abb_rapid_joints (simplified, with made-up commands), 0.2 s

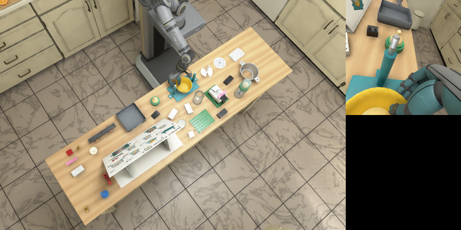R joints -102 -42 -117 106 -75 64 145, 442 -272 44, 38 5 -92, -48 -85 -24, 18, tips 12 24 105, 17 54 105, 3 54 105. Torso joints 526. Base. Camera 922 -774 1500, -22 24 -95, 59 80 7
MoveAbsJ [-102.1,-41.8,-117.0,106.1,-74.7,64.4,145.0], v10, fine, tool0;
g_MoveTo 17.7;
Set_thumb [12.2,24.1,104.8];
Set_index [17.5,54.4,105.3];
Set_middle [3.1,54.4,105.3];
Set_torso [526.5];
Set_base [0.0,0.0,0.0];

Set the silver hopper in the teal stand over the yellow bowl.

MoveAbsJ [-97.9,-37.6,-112.2,105.5,-69.8,66.6,140.3], v150, fine, tool0;
g_MoveTo 18.2;
Set_thumb [12.3,23.7,104.8];
Set_index [17.4,54.6,105.3];
Set_middle [3.2,54.6,105.3];
